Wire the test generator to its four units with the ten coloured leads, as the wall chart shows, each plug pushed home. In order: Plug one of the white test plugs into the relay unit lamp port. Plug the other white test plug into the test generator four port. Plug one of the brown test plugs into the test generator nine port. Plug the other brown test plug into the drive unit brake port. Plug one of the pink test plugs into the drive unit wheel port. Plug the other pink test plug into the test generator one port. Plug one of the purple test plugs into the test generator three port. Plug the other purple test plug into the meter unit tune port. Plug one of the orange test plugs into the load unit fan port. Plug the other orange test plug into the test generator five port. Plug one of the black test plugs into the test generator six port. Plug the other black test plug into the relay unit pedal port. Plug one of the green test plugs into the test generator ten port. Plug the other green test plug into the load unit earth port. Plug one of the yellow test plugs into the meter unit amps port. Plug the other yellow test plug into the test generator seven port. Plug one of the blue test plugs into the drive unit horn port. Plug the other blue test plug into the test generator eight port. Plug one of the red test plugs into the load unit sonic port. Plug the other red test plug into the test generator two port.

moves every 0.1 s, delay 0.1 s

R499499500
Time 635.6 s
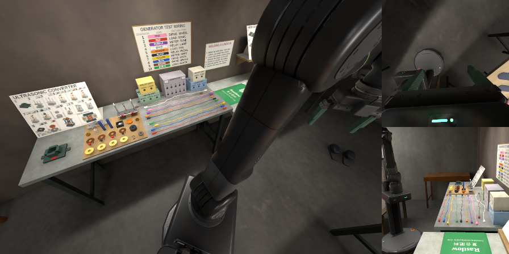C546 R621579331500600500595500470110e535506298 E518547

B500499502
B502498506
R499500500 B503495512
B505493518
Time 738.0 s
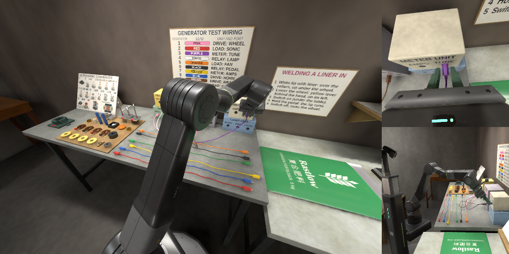C534 R579587413518579559596500470026e498526318 E458534

R497487491
R495481486
R493478482500501500500
R493483482500505500500
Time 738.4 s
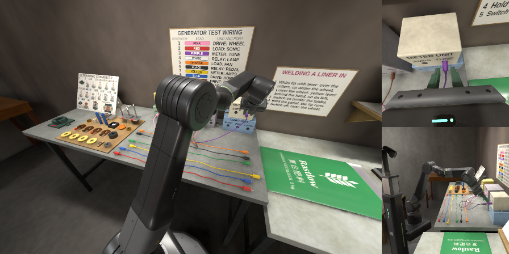C534 R577580408519579559595500470026e495523313 E458534

R494492485500509500500
R494501487500512500500
R494506487500515500500
R494508486500518500500
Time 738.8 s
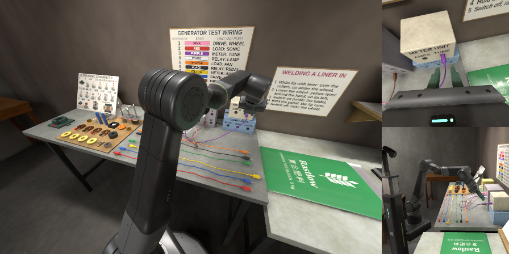C534 R575580401529579555588500453026e489519308 E458534

R493509486499519500500
R493509486499518500500
R494508487500518499500
R494508486500518499500
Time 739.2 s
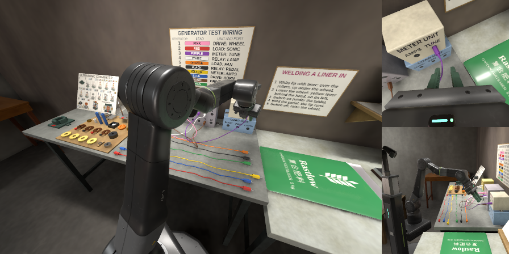C534 R573584396543579544572500431026e484517306 E458534

R493508487500518500500
R494508487500518500500
R494509487500518500500
R494509487500518500500
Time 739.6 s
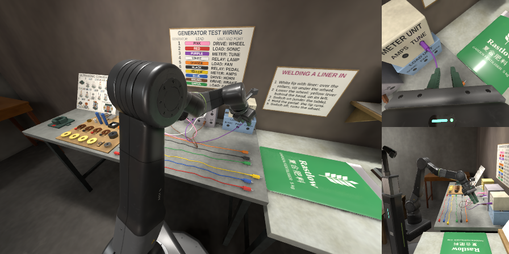C534 R570588390553579531551500414026e481516305 E458534

R494508487500518500500
R494509487500519500500
R494509487500519500500
R494509488500518500500
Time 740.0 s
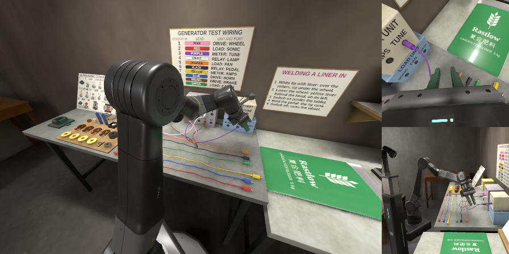C534 R568592384560579513521500402026e480516307 E458534

R494508488500518500500
R494508488500518500500
R493508489500518500500
R493509489500518500500
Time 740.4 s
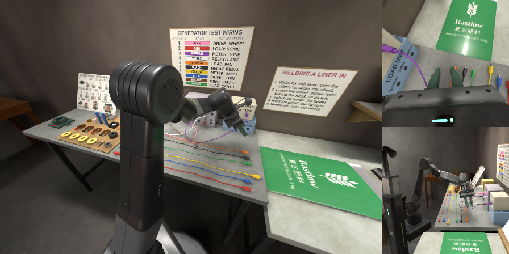C534 R566595379561579499497500400026e480517310 E458534

R494509489500518500500
R497511490500516500500
R500516491500512500500
R502519493500508500500
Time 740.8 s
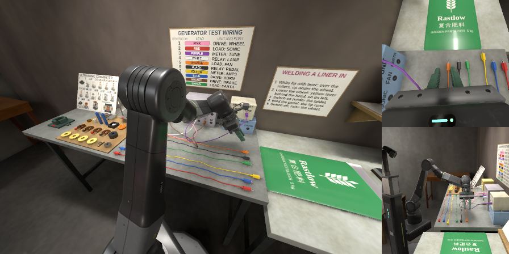C534 R565601375559579484474500403026e482520315 E458534

R504518495500504500500
R504514497
R502506498
hold
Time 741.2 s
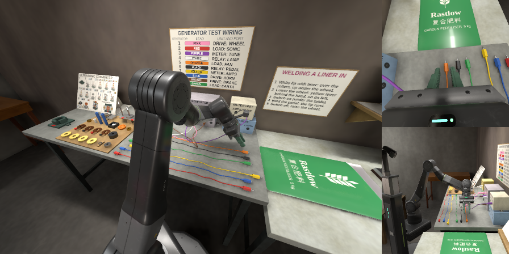C534 R566607374559579482471500404026e484521317 E458534

hold
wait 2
R505506497500501500500
R509515496
R510522496
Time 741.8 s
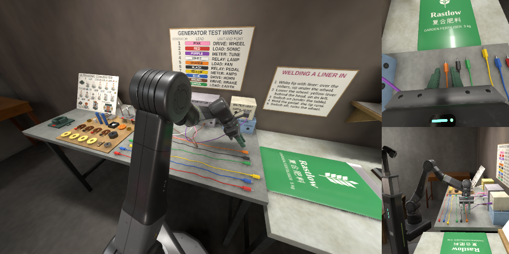C534 R568609373559579482470500405026e486522319 E458534

R508523497
R504520497
R500515498
R499508500
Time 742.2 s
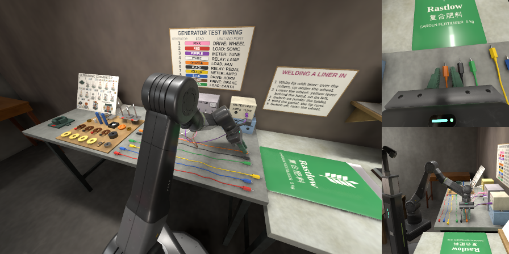C534 R571619372558579482470500405026e488525322 E458534

hold
hold
R499499499500500500474
hold
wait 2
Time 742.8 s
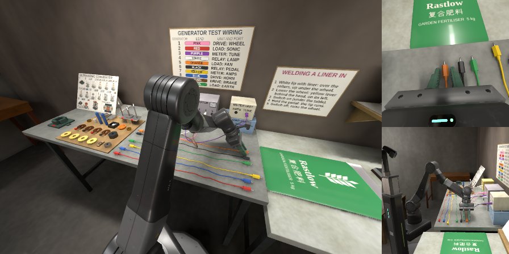C534 R571620372559579482470500405026e489525322 E458534

hold
hold
R499498500
R499490501500499500500
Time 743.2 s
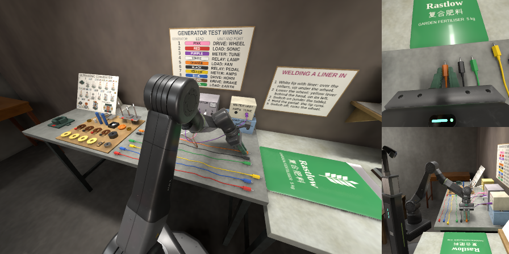C534 R571619372559579482470500405015e489525322 E458534

R500482502500497500500
R500480504500493500500
R499481507500489499500
R499480510500485499500
